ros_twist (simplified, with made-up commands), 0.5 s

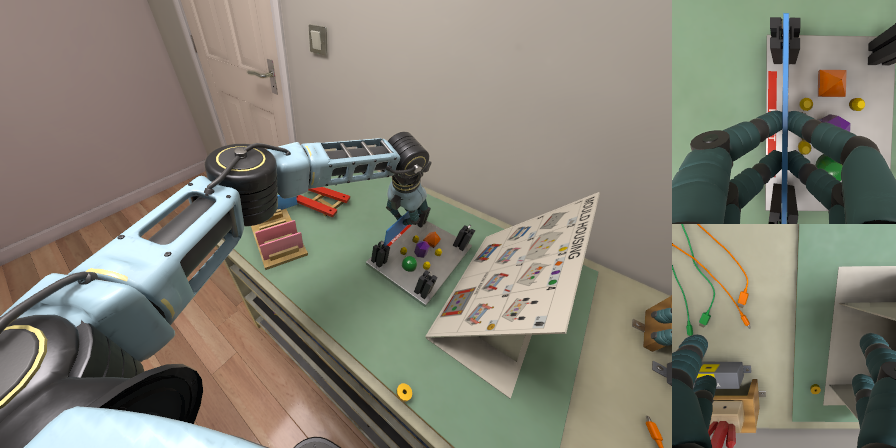R 431 -341 274, 0 0 -100, 24 97 0, 112, tips 19 -66 131, 19 66 131, -19 66 131, -19 -66 131. L 663 97 131, 32 -10 -94, -29 -96 0, 0, tips 19 7 129, 19 -6 130, -19 -6 131, -19 7 130. Base. Head 27 45. Camera 127 35 606, 63 32 -71, 45 -89 0

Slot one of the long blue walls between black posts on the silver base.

right_twist: {linear: {x: 0.000, y: 0.000, z: 0.000}, angular: {x: 0.00, y: 0.00, z: 0.00}}
right_gripper: {position: 0.112}
right_thumb: {thumb_x: 0.000, thumb_y: 0.000, thumb_z: 0.000}
right_index: {index_x: 0.000, index_y: 0.000, index_z: 0.000}
right_middle: {middle_x: 0.000, middle_y: 0.000, middle_z: 0.000}
right_ring: {ring_x: 0.000, ring_y: 0.000, ring_z: 0.000}
left_twist: {linear: {x: 0.001, y: -0.002, z: -0.077}, angular: {x: -0.01, y: 0.00, z: 0.00}}
left_gripper: {position: 0.000}
left_thumb: {thumb_x: 0.000, thumb_y: 0.000, thumb_z: 0.000}
left_index: {index_x: 0.000, index_y: 0.000, index_z: 0.000}
left_middle: {middle_x: 0.000, middle_y: 0.000, middle_z: 0.000}
left_ring: {ring_x: 0.000, ring_y: 0.000, ring_z: 0.000}
cmd_vel: {linear: {x: 0.000, y: 0.000}, angular: {z: 0.000}}
head: {pan: 0.00, tilt: 0.00}
